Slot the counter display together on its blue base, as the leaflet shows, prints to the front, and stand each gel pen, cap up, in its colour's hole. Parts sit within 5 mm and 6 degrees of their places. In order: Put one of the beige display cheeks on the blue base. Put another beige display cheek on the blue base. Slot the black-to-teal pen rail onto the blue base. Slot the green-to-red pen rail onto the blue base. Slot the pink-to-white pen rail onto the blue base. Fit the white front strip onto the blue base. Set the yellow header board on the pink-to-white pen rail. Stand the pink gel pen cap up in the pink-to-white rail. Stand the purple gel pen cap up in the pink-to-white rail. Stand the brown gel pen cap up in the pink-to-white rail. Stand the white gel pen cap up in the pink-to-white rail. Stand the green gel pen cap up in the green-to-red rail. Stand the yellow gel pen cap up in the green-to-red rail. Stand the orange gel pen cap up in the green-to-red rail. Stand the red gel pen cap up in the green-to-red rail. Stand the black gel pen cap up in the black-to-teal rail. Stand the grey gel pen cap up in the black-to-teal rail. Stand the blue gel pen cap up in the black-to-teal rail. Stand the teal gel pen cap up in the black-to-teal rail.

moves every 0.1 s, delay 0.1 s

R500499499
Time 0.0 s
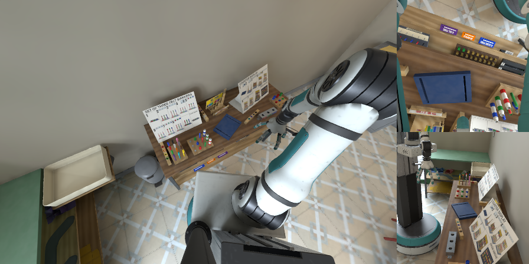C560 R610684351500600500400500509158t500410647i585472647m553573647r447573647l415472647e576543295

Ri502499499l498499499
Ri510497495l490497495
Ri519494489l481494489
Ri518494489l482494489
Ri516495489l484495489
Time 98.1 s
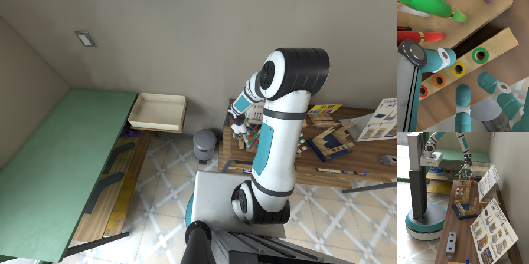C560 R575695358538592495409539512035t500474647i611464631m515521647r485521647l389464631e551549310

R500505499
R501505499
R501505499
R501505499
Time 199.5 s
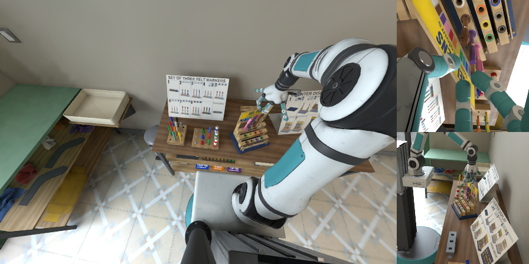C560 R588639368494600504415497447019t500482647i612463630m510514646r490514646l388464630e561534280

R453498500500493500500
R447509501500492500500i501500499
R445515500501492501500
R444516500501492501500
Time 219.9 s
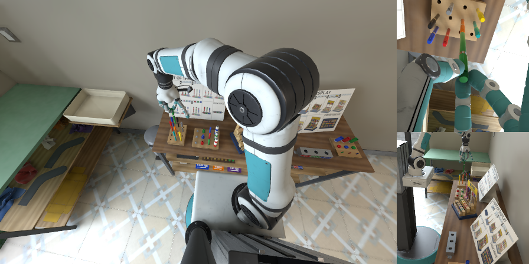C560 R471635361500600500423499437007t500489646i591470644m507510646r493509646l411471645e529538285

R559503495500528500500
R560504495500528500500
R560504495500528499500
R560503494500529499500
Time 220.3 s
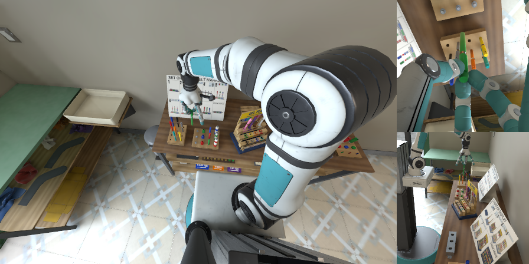C560 R496637359499600500403499475007t500489646i590471645m507510646r493509646l411471645e540533278

R560503494500529499500
R560504495500528499500
R560504495500528499500
R560503495500528499500
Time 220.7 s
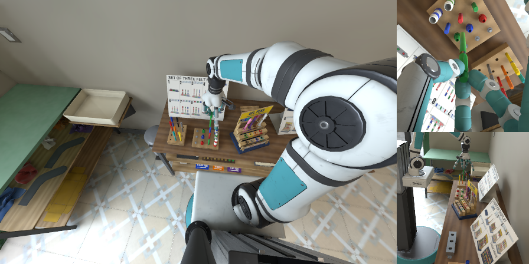C560 R522639357499600500402499518007t500489646i590471645m507510646r493509646l411471645e548531270

R561503495500528499500
R561504496500529499500
R560504496500529499500
R560504495500528499500
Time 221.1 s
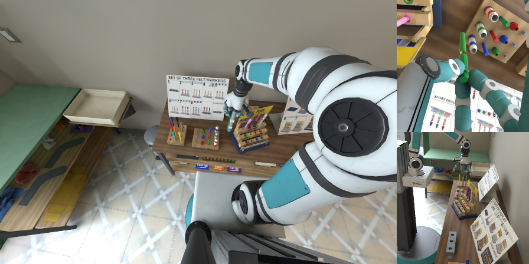C560 R548640356499600500419500559007t500489646i590471645m507510646r493509646l411471645e552530266

R559505495500527499500
R556508496500526499500
R544515497500521499500
R526523498500512499500
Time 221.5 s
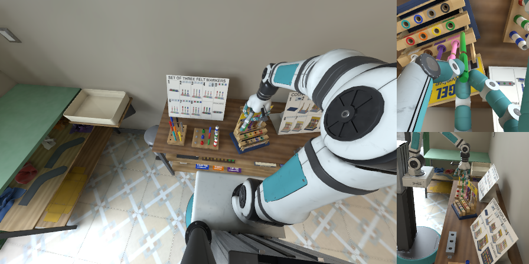C560 R573644354499600500449500586007t500489646i590471645m507510646r493509646l411471645e554531267

R511524500500505499500
R504519500
R501512499
hold
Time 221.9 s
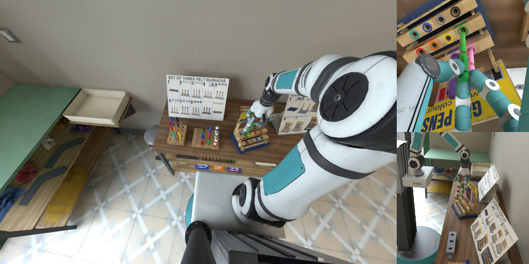C560 R578653354500600500456500590007t500489646i590471645m507510646r493509646l411471645e557532273

Rm493493495
hold
hold
R500500499
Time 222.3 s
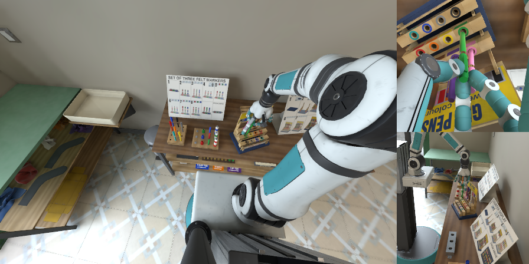C560 R577654354500600500455500589007t500489646i590471645m507510646r493509646l411471645e557532274

R501502499501500501500
R501504499
R501505499
R500505499
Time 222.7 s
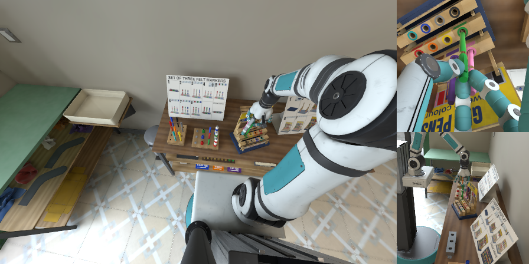C560 R577655354499600501455499589007t500489646i590471645m507510646r493509646l411471645e557532274

R500505499
R501504499
R501504499
R501505499
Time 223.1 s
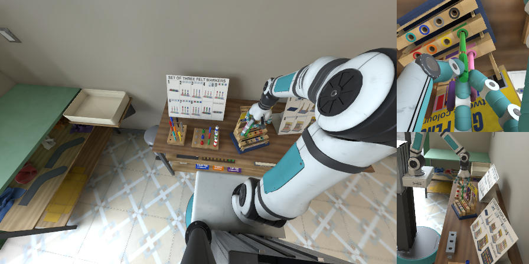C560 R577658354499600501455499589007t500489646i590471645m507510646r493509646l411471645e557532276

R500505499
R500505499
R501505499
R501505499
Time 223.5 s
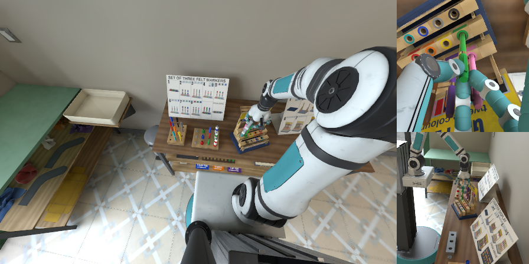C560 R577660354499600501455499589007t500489646i590471645m507510646r493509646l411471645e558533277

R501505499
R500505499
R500505499
R500504499
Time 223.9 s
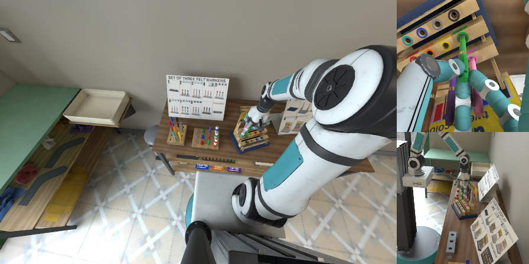C560 R577662354499600501455499589007t500489646i590471645m507510646r493509646l411471645e558533279

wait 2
Rt500507496m495494496r504494496
Rt500503499m498498499r502498499
Rt500499500m500501500r500501500
Rr500501500
Rm500501500r500501500
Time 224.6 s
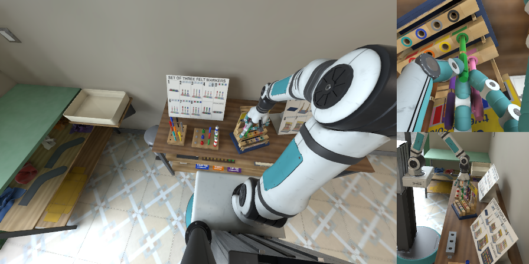C560 R577663354499600501455499589010t500488646i590471645m508511647r492510646l411471645e558533280

Rt500499500m500501500r499501500
Rt500497500m502502500r498502500
Rt500496499m503503499r498503499
Rt500497500i504499498m502502500r498503500l496499498
Rt500498500i513496492m501502500l486495492
Ri518494489l484495491
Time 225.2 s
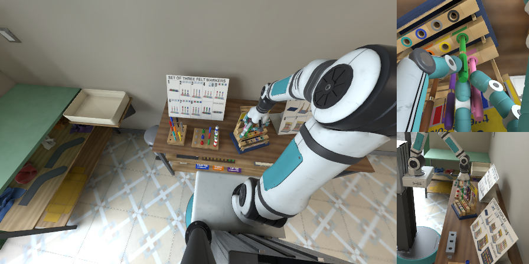C560 R577664354499600501455499589016t500484646i590471645m510513646r491513646l411471645e559533280

Rt500499500i517494488l487496492
Ri511496491l489496491
Rl492497493
Rl493498494
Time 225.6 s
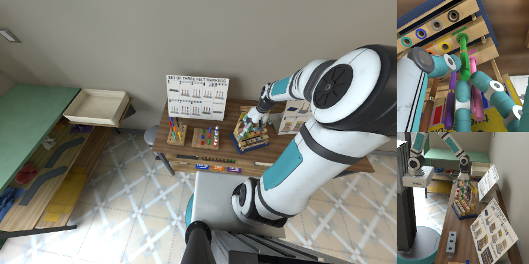C560 R577664354499600501455499589019t500483646i608465634m510514646r490514646l394466635e559533280

hold
R501496499
R501490499
R501483498
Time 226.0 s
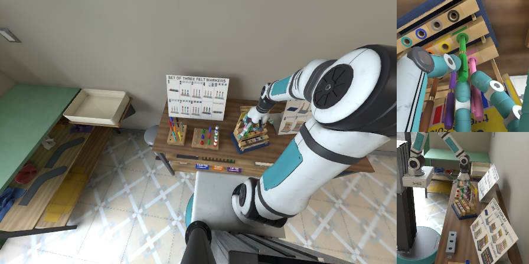C560 R577663354499600501455499589019t500483646i607465634m510514646r490514646l387464629e558533279

R500475498
R495472497
R488475494i504499496
R479483491500500501500t500499500m501501500r499501500
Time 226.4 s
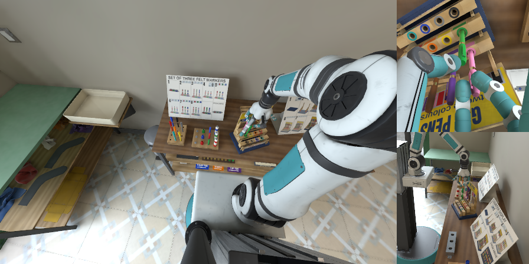C560 R576654354499600501455499589019t500483646i607465634m510514646r490514646l387464629e556532273

R469494487t500499500
R458504483500501501500t500499500
R450509481501501501500t500500501
R445511480501501502500
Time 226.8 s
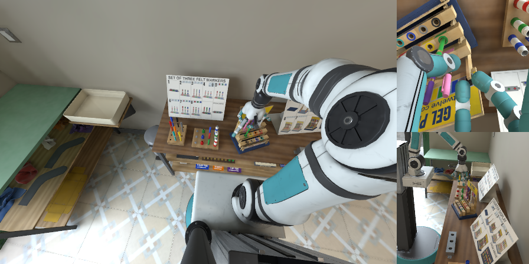C560 R563650348499600501456499590021t500482646i607465635m511515646r489515646l387464629e553530264

R442512482500501502500
R441512487500501502500
R440513491500501502500
R440513494500502503500
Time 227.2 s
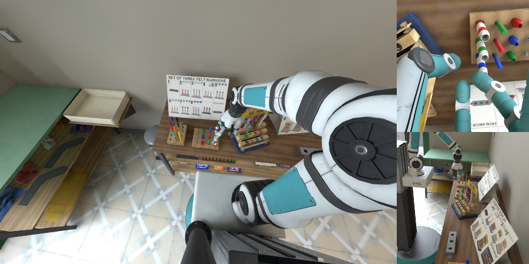C560 R538656341498600502457497590021t500482647i607465635m511515646r489515646l387464629e551530261

R440512499
R440512503501501503500
R440513508501501503500
R441513512
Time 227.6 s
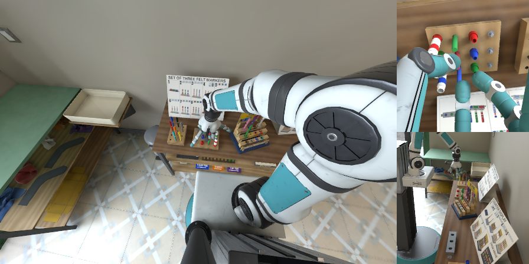C560 R511661340496600503459496591021t500482647i607465635m511515646r489515646l387464629e546531269

R442512516500502502500
R445511517500502503500
R452510517
R462508514501501502500
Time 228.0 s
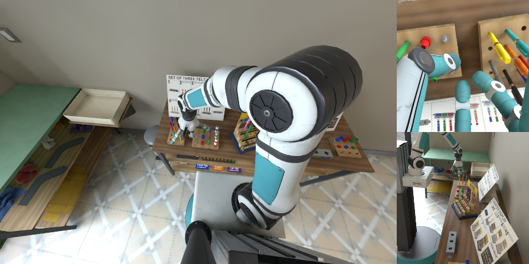C560 R486667346494600503462495592021t500482647i607465635m511515646r489515646l387464629e534536282

R475505509
R487502505
R496500502
hold
